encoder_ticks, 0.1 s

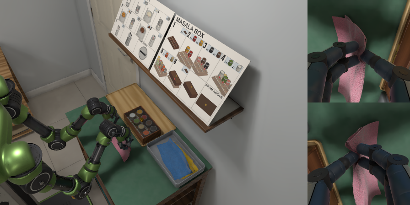R joints -19 16 121 -14 -95 -166, 542 -93 104, 5 0 -100, -100 2 -5, 0, tips 0 -9 147, 12 5 147, -12 5 148. L joints -18 16 121 -13 -95 -167, 546 97 104, 5 0 -100, 100 1 5, 0, tips 0 10 145, 12 -8 146, -12 -4 146. Torso joints 509. Base. Camera 227 -877 1343, 37 58 -72, 84 -55 0
1832,2225,3430,1891,962,155,0,0,-9,147,12,5,147,-12,5,148,1841,2229,3424,1901,967,147,0,0,10,145,12,-8,146,-12,-4,146,509,0,0,2048

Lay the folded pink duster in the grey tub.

1835,2255,3460,1891,919,141,0,0,5,141,12,-3,144,-12,-5,143,1834,2260,3452,1892,921,136,0,0,2,141,12,-3,144,-12,3,143,509,0,0,2048
